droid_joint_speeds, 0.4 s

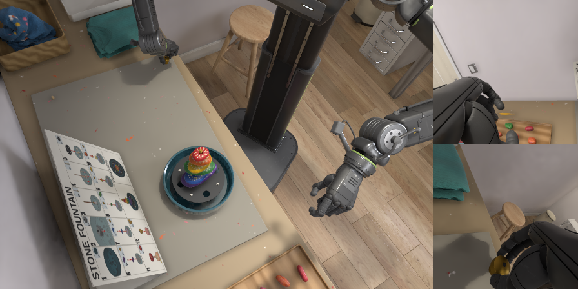R joints 37 67 -95 101 75 -75 -150, 201 -373 69, 1 0 -100, -99 -16 -1, 20, tips 13 22 104, 20 55 105, 5 55 105, -8 34 48, -18 34 44. L joints 45 78 -58 118 29 -36 85, 549 303 380, 40 -34 -85, -91 -25 -33, 20, tips 13 -16 91, 14 -62 91, 5 -37 62, -9 -34 56, -18 -33 50. Torso joints 925. Base. Camera 884 227 1068, -43 -21 -88, -55 83 7

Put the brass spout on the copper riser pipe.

[0.92, -0.32, -0.60, 0.10, 0.73, 0.13, 0.75, 0.94, 0.002, 0.005, -0.003, 0.000, -0.003, 0.000, -0.002, -0.003, -0.002, 0.000, 0.000, 0.000, 0.000, 0.000, 0.000, 0.00, 0.01, 0.00, 0.01, -0.01, 0.00, 0.01, 0.75, 0.000, 0.000, 0.000, 0.000, 0.000, 0.000, 0.000, 0.000, 0.000, 0.000, 0.000, 0.000, 0.000, 0.000, 0.000, 0.000, 0.000, 0.000, 0.000]
